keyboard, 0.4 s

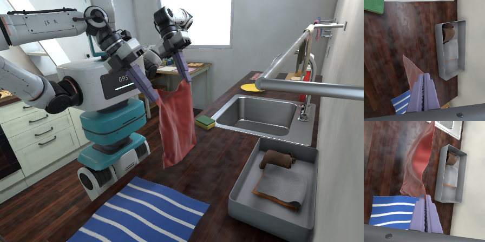R -103 216 622, 51 86 -5, 75 -48 -46, 2. L 6 217 805, 30 86 -41, 75 -48 -46, 2. Base. Camera 1444, -3 44 90, 100 6 0

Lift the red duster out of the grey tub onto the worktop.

R> a17 f4 w7 k1 e1 l1 x2 L> a13 f4 w12 q1 l1 x2
